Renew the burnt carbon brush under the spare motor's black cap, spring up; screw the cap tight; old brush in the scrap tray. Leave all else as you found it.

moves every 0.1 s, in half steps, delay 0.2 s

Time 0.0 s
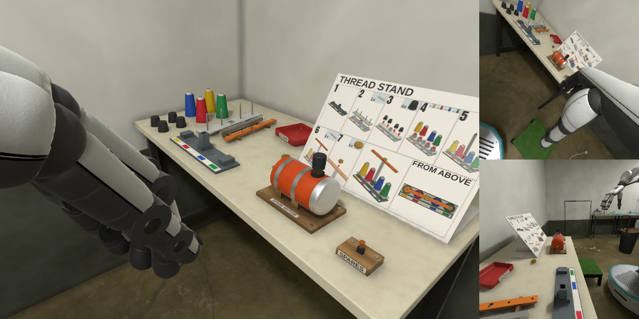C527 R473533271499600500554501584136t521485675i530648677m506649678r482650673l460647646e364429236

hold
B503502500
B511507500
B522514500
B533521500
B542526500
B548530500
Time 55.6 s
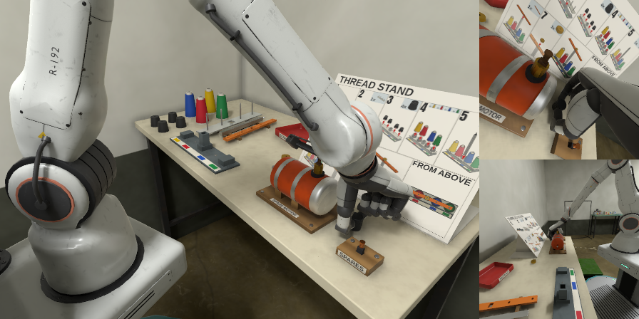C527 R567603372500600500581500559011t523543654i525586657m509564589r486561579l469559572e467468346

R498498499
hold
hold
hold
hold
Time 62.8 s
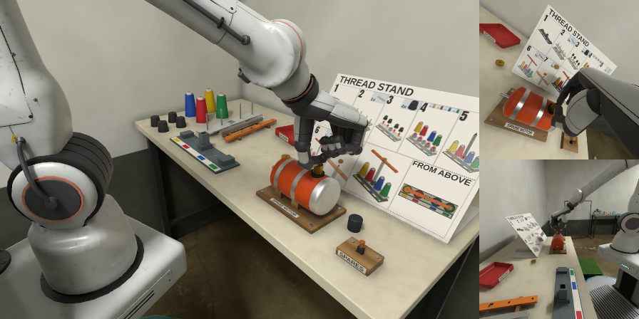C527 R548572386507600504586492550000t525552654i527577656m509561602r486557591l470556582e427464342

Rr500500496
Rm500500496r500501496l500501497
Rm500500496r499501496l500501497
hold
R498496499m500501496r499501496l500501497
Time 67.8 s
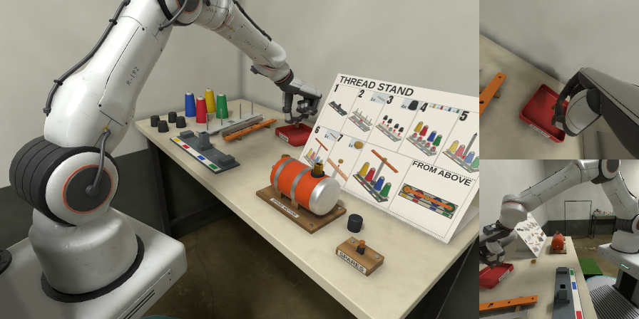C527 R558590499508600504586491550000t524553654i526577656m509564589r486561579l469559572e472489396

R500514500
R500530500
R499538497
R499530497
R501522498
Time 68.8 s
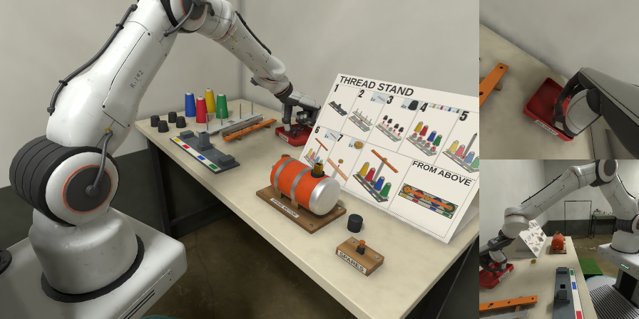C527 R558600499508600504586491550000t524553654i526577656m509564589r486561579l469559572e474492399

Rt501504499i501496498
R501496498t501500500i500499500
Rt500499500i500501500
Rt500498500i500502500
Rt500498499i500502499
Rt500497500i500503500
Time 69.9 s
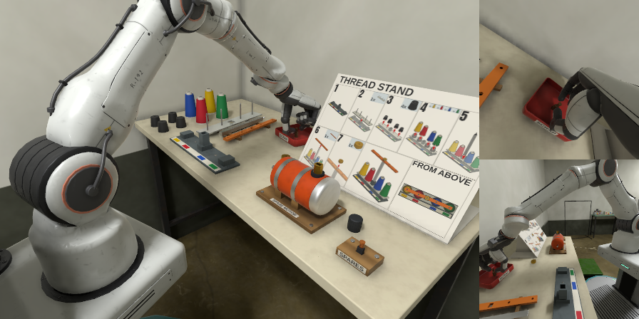C527 R559600499508600504586491550018t524538655i524593656m509561598r486557585l469557577e474492398

Rm500501504r500500503l501500502
Rr500500503l501500502
Rr500500503l500500502
Rr500500503l500500502
R499496497
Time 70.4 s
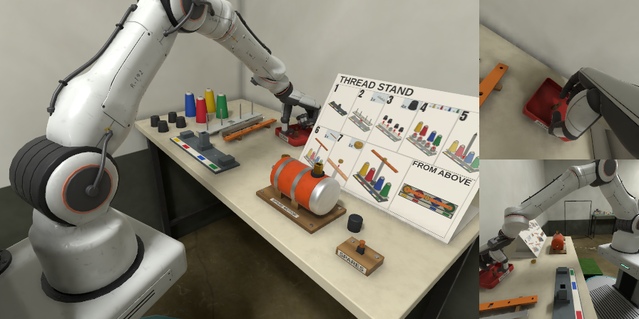C527 R559600499508600504586491550022t524536655i524597657m509562605r486557592l469556583e474492398

R499490497l501499501
R498482499
R498472499
R501464498
R496454492
R490448486
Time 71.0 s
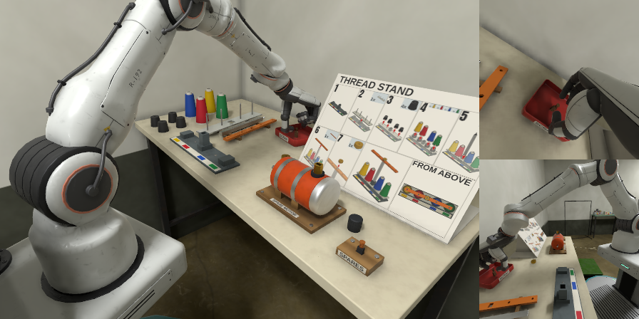C527 R558595499508600504586491550022t524536655i524597657m509562605r486557593l470555584e473490397

R473444470
R453446448
R439448430
R435454422
R441460418
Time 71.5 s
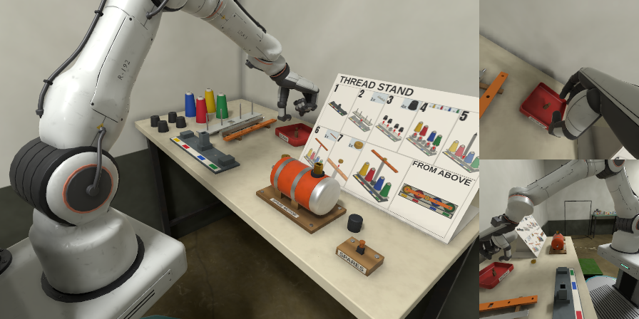C527 R551581491509599505586490550022t524536655i524597657m509562605r486557593l470555584e464478385

R448462412
R461464406
R473466396
R489470393
R502474394
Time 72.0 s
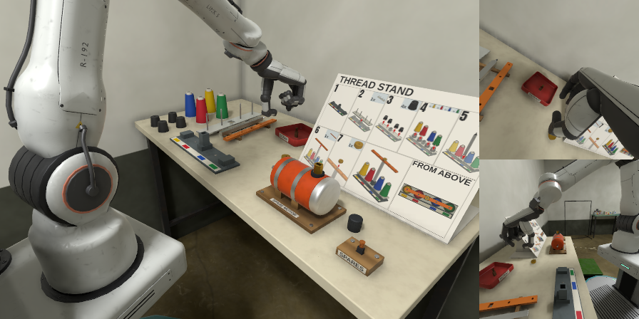C527 R537570468509599506586489550022t524536655i524597657m509562605r486557593l470555584e450466362

R511478391
R517478391
R519478394
R519480392
R520480390
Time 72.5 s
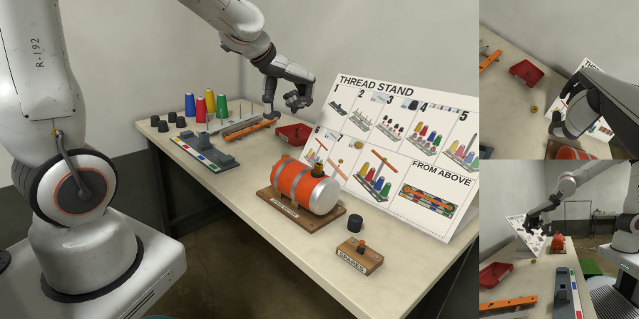C527 R538563439508599506586490550022t524536655i524597657m509562605r486557593l470555584e438463345

R519478392
R519480392
R521484393
R523490393
R525498394
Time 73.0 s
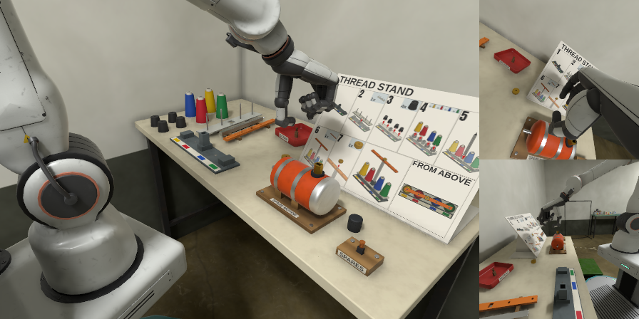C527 R543558410508600506586490550022t524536655i524597657m509562605r486557593l470555584e424465338

R527512393
R531526396
R535538402
R537548403
R535554406
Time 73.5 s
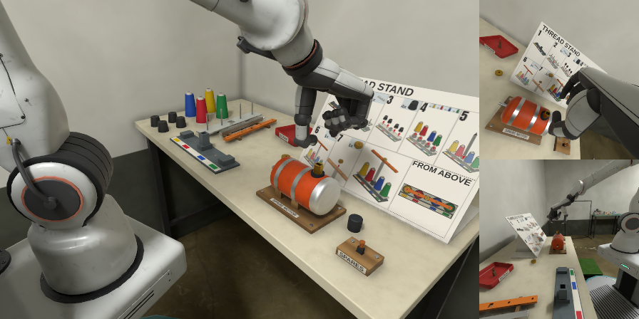C527 R550560382508600506586490550022t524536655i524597657m509562605r486557593l470555584e423464343

R534556410
R534558415
R531562422
R523564440
R514564463496502499500
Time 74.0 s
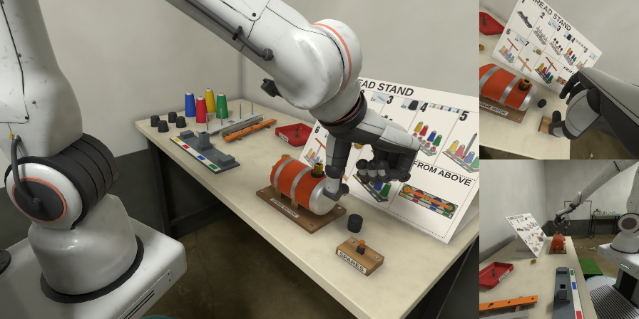C527 R559575357507600506586491550022t524536655i524597657m509562605r486557593l470555584e441463344

R507558481
R501546496
R497530501498500499500
R497512501
hold
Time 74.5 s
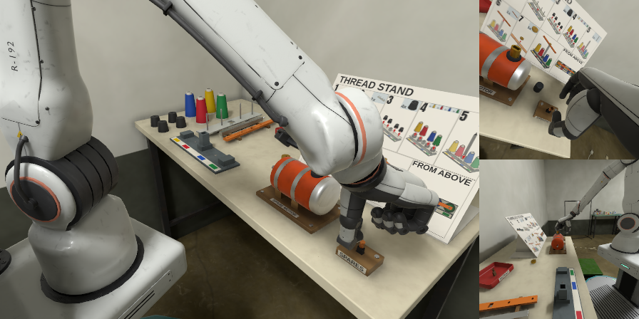C527 R562591350507600505587491549022t524536655i524597657m509562605r486557593l470555584e452465341

hold
hold
R499500502
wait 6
R499498502
hold
R499500502
hold
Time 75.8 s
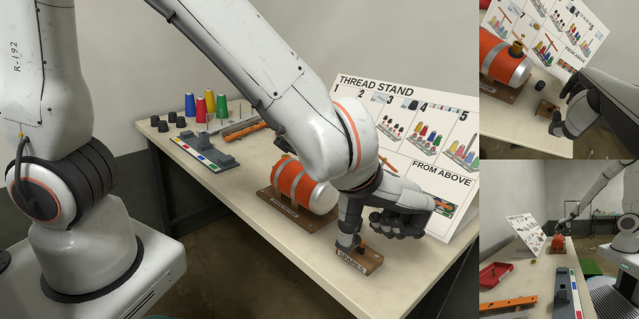C527 R562592350508600505587491549022t524536655i524597657m509562605r486557593l470555584e452465342

hold
R499508502t500503500i500497500
R499520502t500505500i500495500
R497524501i500495500
R497524501i501495500
R497522501t501502500i501495500
R500520500
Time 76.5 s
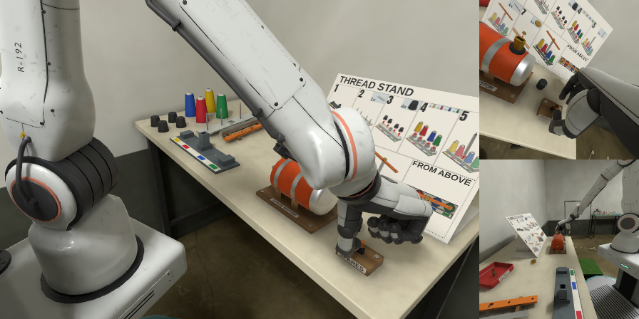C527 R562596350507600505586491549016t524541655i524593657m509562605r486557593l470555584e456465341

R500510500t500502500i500498500
Rt500499500
Rt500501499i500497499m500500499r500500499l500500499
Rt500501500i499500500m499500500r500500501l500500501
Rt500502499i500498499r499500500l500501500
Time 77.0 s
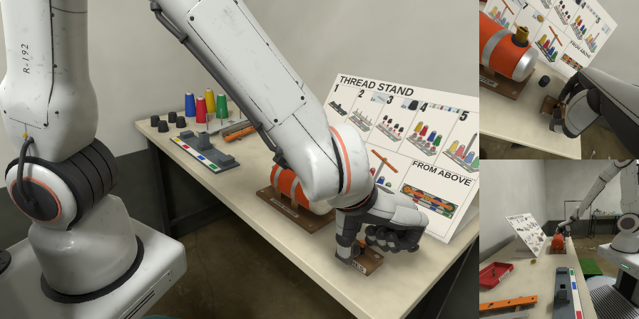C527 R562599350508600505587491549011t524543654i525587656m509562605r486557593l470555584e458466341

Rt500502500i500498500l500500501
Rt500505500i501495500m500500501
hold
Rt500504500i501495500
Rt500503500i500495500
Rt500503500i500495500
Rt500503500i500495500
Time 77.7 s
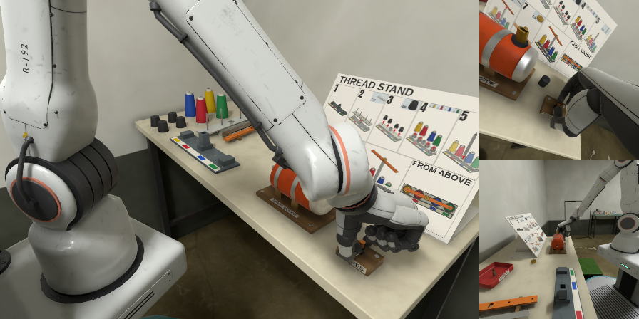C527 R562599350508600505587491549002t525549654i526582657m509562605r485557594l470555585e458466341

Rt500504500i501495500
Rt500504500i501495500
Rt500501499i500498498l501500499
Rt501504497i501495496m500500496r500500497l501501497
Rt501508496i501492495r500500496l501501496
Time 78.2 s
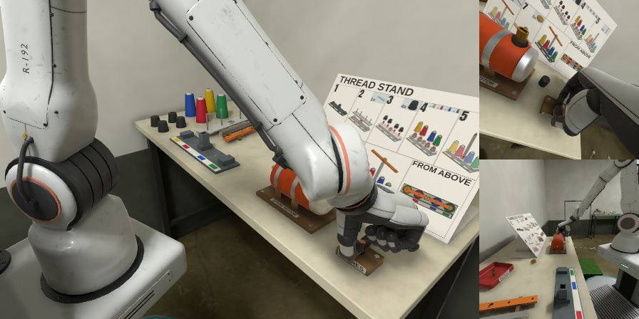C527 R562599350508600505587491549000t524552655i527577658m509562605r485557594l470555585e458466341

Rt501508496m500500495r500500496
Rt501508497i501492496m500500495r500500496l501501496
Rt501509497r500501496
Rm500500496r500501496l501501497
Rm500500496r500501496l500501497
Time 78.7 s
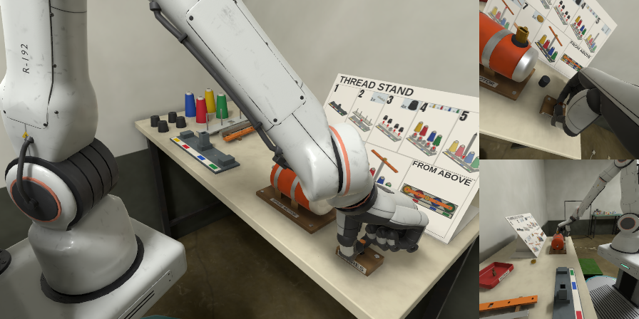C527 R562599350508600505587491549000t525552654i526576656m509562599r486557588l470557579e458466341

hold
Rt501508496m500500496r500501496l500501497
R500496500m500500496r500501496l500501497
R500492500
R498486499m500501497r500502498l500501498
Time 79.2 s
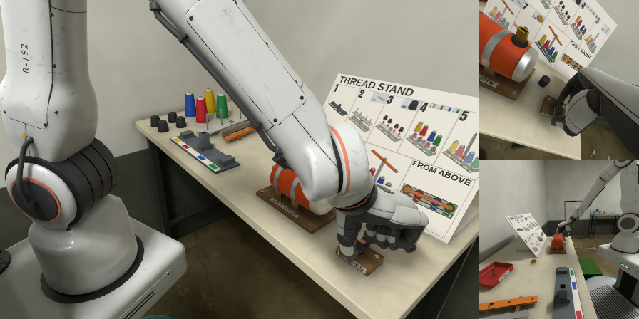C527 R562599350508600505587491549000t525553654i526577657m509562593r486558583l469559575e457466341

R497484501
R497482501
R500480500m500501499r499502499
R500472500
R499462502
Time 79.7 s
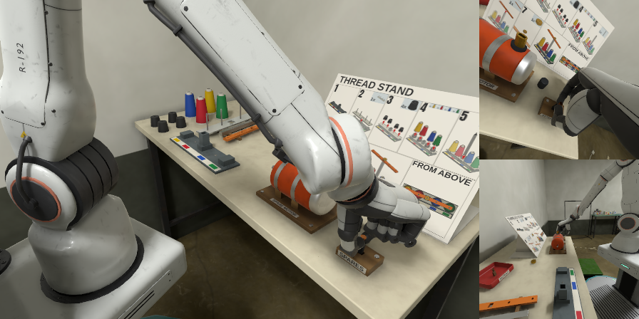C527 R562595350508600505587491549000t525553654i526577657m509563589r486560580l469560572e454465341

R497448501
R498432499
R500416500
R499404504
R493402512
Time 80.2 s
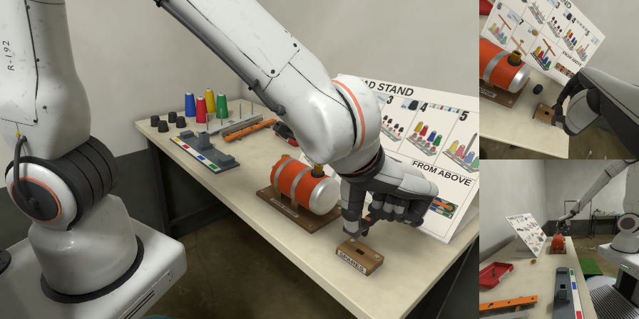C527 R562581350508600505587491549000t525553654i526577657m509564589r485561579l469560572e443464343

R488406527
R479434556
R470458580
R464482589
R465492587
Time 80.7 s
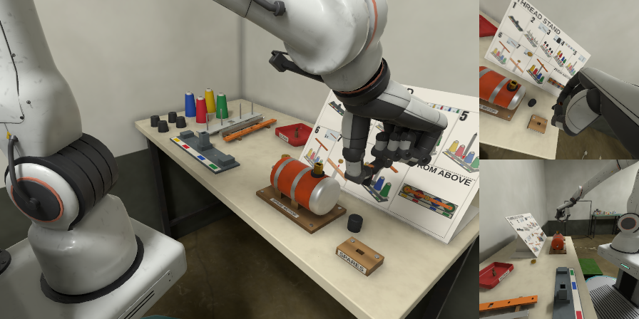C527 R558559359508600504587491549000t525553654i526577657m509564589r485561579l469560572e428464345

R467498582
R471500572
R476504559
R481508546
R487520529
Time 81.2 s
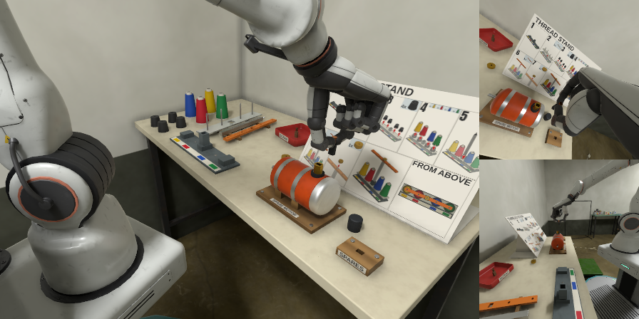C527 R550558381508600503587491549000t525553654i526577657m509564589r485561579l469560572e421465341

R496524511
R499518502
R500506500
hold
hold
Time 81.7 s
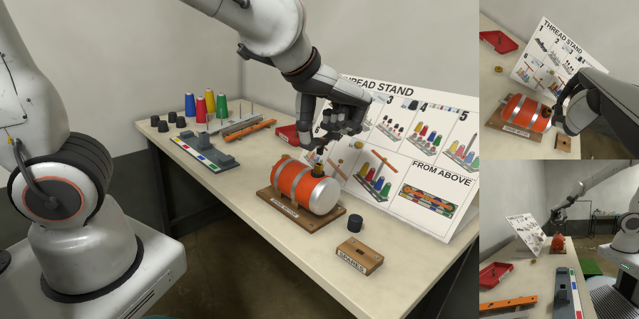C527 R548562386508600504587492549000t525553654i526577657m509564589r485561579l469560572e422465341

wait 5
R500502500
R500506500
R500510500498500499500
R500510500
R500510500498500499500
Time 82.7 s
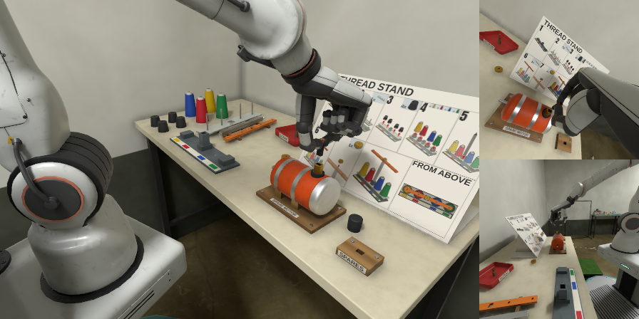C527 R548563386508600504587491549000t525553654i526577657m509564589r485561579l469560572e423465341

R502510501
R501510503499500497500
R499510502
R498510499
R498510499
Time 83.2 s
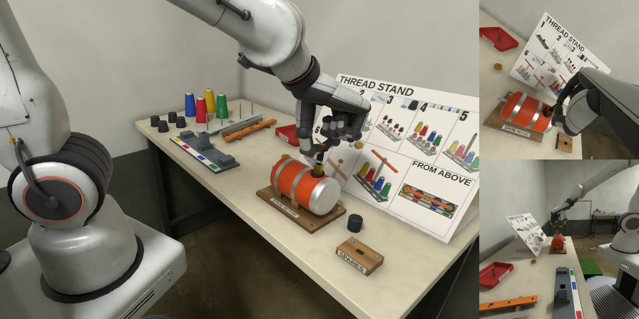C527 R548566387509600502586491550000t525553654i526577657m509564589r485561579l469560572e424464341

R500512500
R500510500
R500510500
R500510500
R500512500
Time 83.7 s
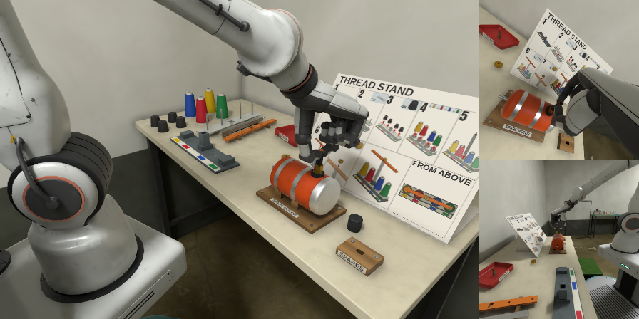C527 R548569386509600502586491550000t525553654i526577657m509564589r485561579l469560572e425464341

R500510500
R500510500
R500512500
R500510500
hold
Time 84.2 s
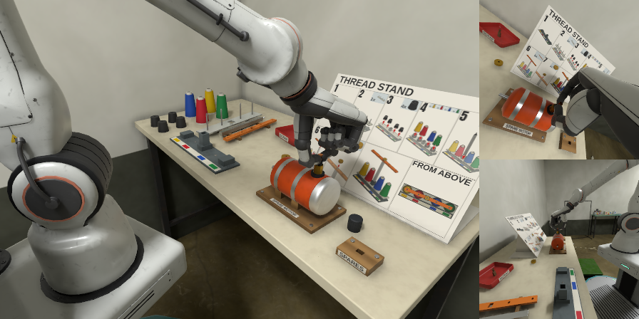C527 R548572386509600502586491550000t525553654i526577657m509564589r485561579l469560572e427464342

R500500500
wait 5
Rt501506497i501494497
Rt500502499i500498499
R500498500t500499500i500501500
Rt500498500i500502500
Rt500498500i500502500
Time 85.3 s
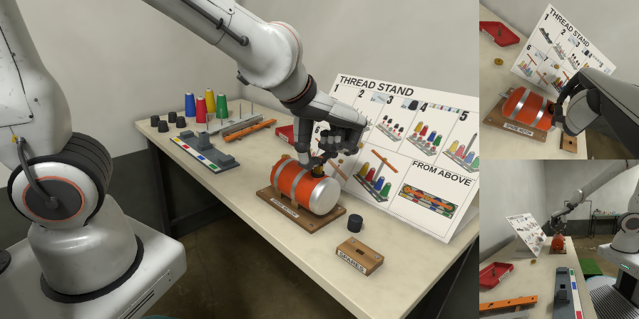C527 R548573386509600502586491550000t525552654i526577656m509564589r485561579l469560572e427464342

Rt500498500i500502500
Rt500494500i499508500m500499503r500499502l500499502
Rt500489502i498513500m500498509r500496505l501497504
Rt499485502i498517500m500497511r500497509l501497508
Rt499487502i498514500m500498510r500500507l501499504
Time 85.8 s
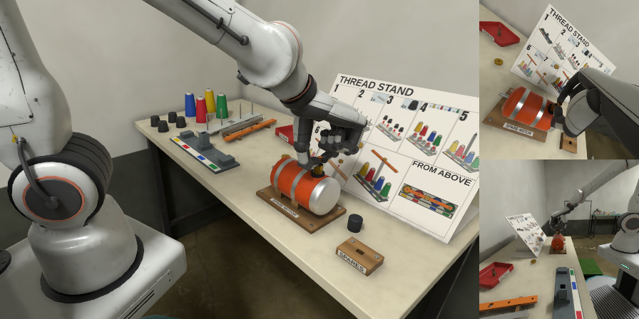C527 R548573386509600502586491550005t524547654i526583657m509563590r486561581l468559573e427464342

Rt499493499m500500507r500499504l500500502
Rm500501505r500500503l500500502
Rr500500503
Rr500500503
Rr500500503l501500502
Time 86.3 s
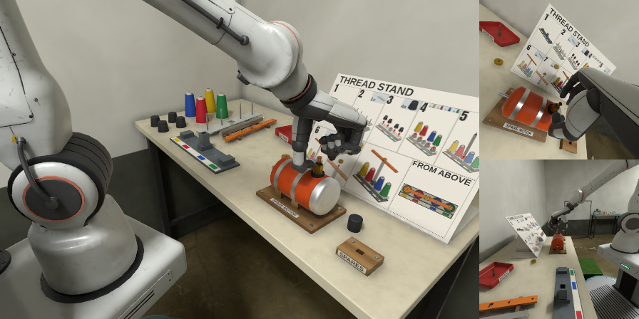C527 R548573386509600502586491550027t523533655i523600657m509562604r486558590l469557581e427464342

Rm500500501l501500502
Rr500499502l501500502
Rl501499502
R500494500
R500486500
R498478499
R498470499
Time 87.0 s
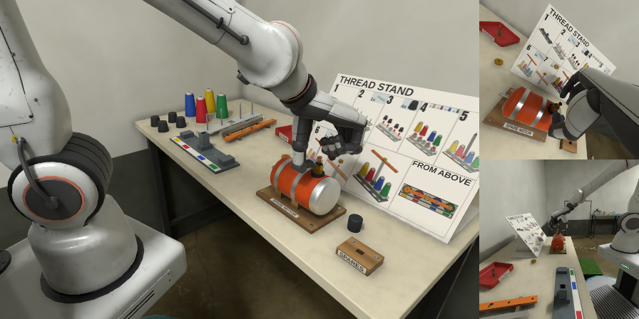C527 R548572386509600503586491549027t523533655i523600657m509562606r486557594l470556584e426464342

R503462499
R514460490499498502500
R527468478499496504500
R551488461498496506500
R571510448498494506500
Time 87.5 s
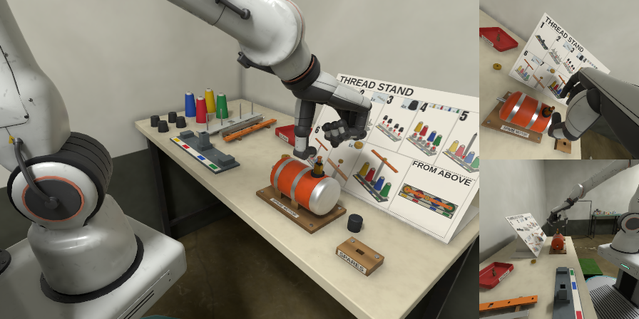C527 R550563385509600502586491550027t523533655i523600657m509562606r486557594l470556584e425464342

R571538448500492506500
R559562458498492506500
R535582475497494503500
R514592490497494503500
R501586498499496504500
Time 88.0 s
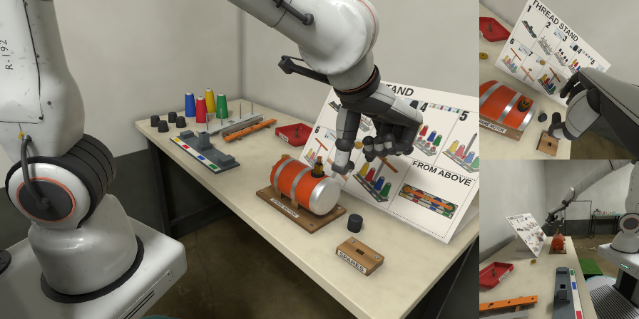C527 R566572373502600501583498556027t523533655i523600657m509562606r486557594l470556584e448464345

R498574499499496502500
R497560501
R497544501
R498522499
hold
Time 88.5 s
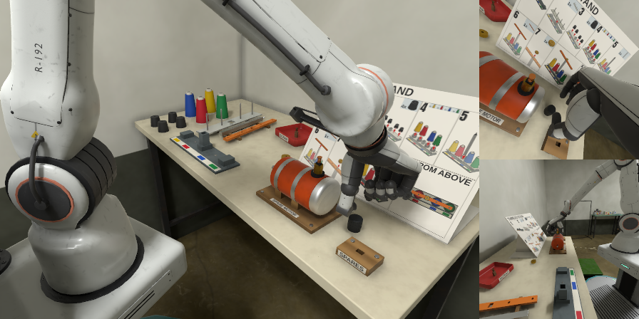C527 R567592372499600500580501559027t523533655i523600657m509562606r486557594l470556584e461467345

hold
hold
hold
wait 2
R497520501t501505500i501496500
R499540502t500504499i500498499
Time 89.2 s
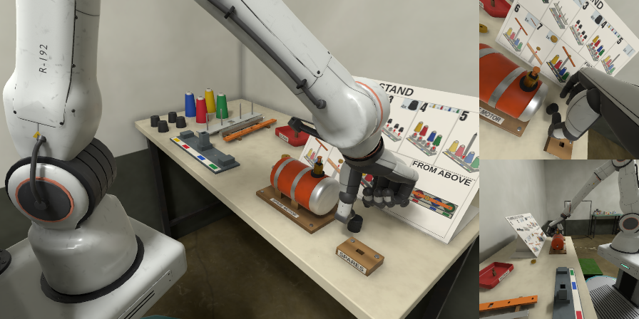C527 R567594372499600500581500559027t523533655i523600657m509562606r486557594l470556584e461467345

R500546500t501506499i501496499m500500497r500500497l500500498
R501536498t500499500i500499500m499500500r500500499l500500501
R498520499t500502499i500496499m500500499r500500499l500500499
Rt500500501i500499501m500500502r500500502l501500502
Rt500502500i500498500m500500501r500500501l501500500
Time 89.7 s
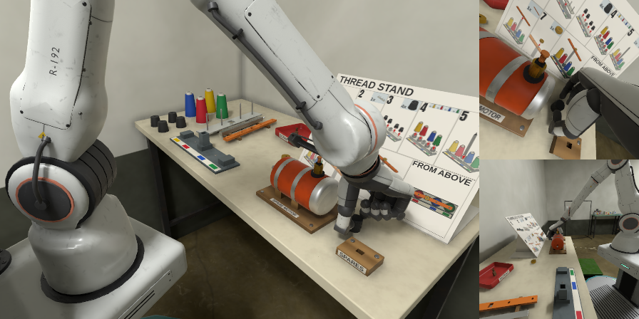C527 R567604372499600500580501559021t524537654i524596656m509562604r486557592l469556584e468469346

Rt500500501i500501501l501500501
Rt500502500i500497500
R498500499t501504500i501495500
hold
Rt500504500i500495500
Ri500495500
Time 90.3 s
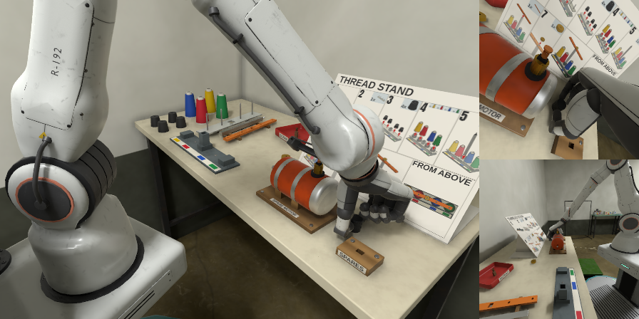C527 R567604372499600500581500559015t524541654i525592657m509562605r486557594l470556585e468469346

Ri500495500
Rt500499499i500499499
Rt501502498i501497497m500500497r500501497l500500498
Rt501506497i501494496m500499495r500500496l501500496
Rt501507498r500500496
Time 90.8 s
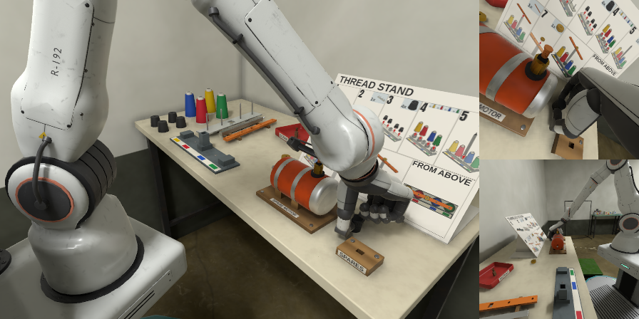C527 R567604372499600500581500559012t524542654i525588657m509562605r486557594l470556585e468469346

Rt501508498i501493498m500500495r500500496l501501496
Rm500500495r500500496l501501496
Rr500501496
Ri501492498m500500496r500501496l500501497
Rm500500496r500501496l500501497
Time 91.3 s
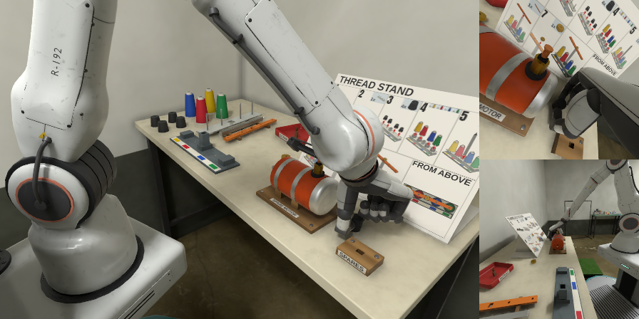C527 R567604372499600500581500559009t525544654i525587656m509561597r486557587l470557578e468469346

R497494501
R497474501m500501496r499501496l500501497
R499450502498498499500
R500432500498486499500
R498428499500470500500i501492496m500502498r500502499l500501499
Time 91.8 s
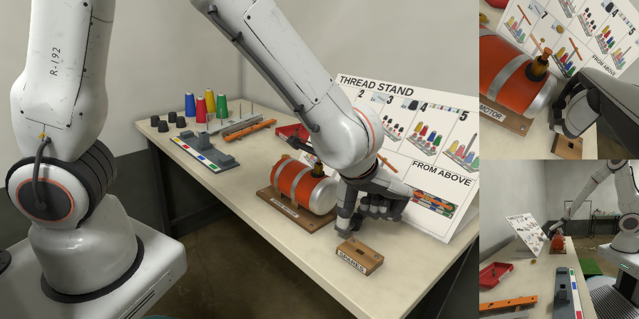C527 R567600372500600500580500559009t525544654i525587657m509562591r486558581l470558574e464467345

R499430497500456500500
R500436500499444502500
R500438500499438502500r499502499
R500440500501436503500
R498440499500438504500
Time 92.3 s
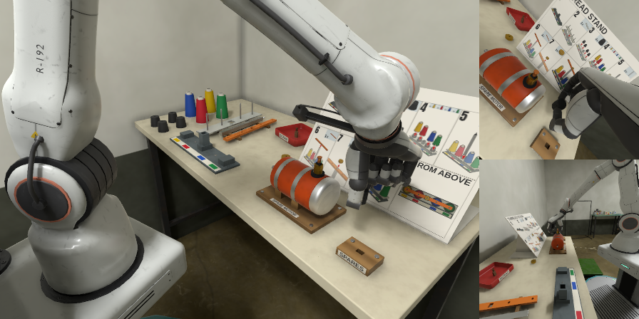C527 R567582372501600499553500585010t525544654i525586656m509564589r486560580l469560573e463467344

R498440499500438504500
R494440504501438503500
R488446510501438503500
R475454521499438504500
R463466529499438504500
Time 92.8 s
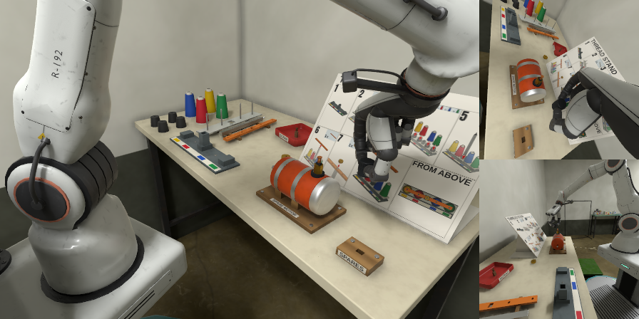C527 R566566373502600500497500600010t525544654i525586656m509564589r485561579l469560572e473471344

R454480536499438504500
R451492539500440504500
R448500540500448504500
R448506542499458504500
R457522535499476504500
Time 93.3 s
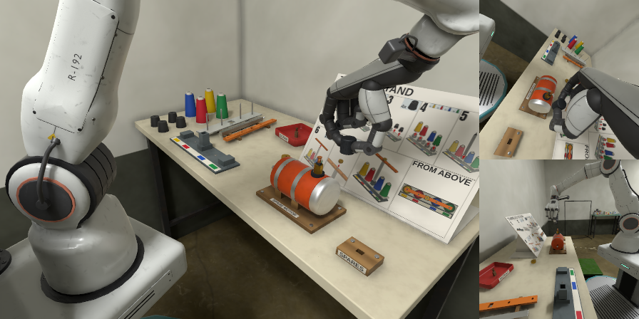C527 R555559381502600500444501583010t525544654i525586656m509564589r485561579l469560572e476472349

R467538524
R482542513
R494534504
R498520499502500501500
hold
